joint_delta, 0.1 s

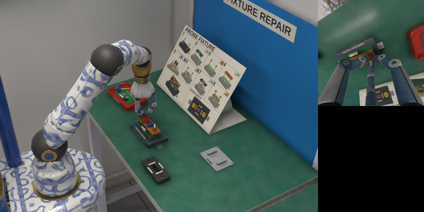R joints 12 33 53 105 -31 58 11, 447 211 80, -1 0 -100, 73 69 0, 10, tips 0 -13 146, 11 6 146, -12 6 146. Torso joints 498. Base. Camera -8 -1093 1131, 30 75 -60, 93 -37 0

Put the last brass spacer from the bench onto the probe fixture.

R496506493506493488505490t500509496i490493494m510493494 B500500500
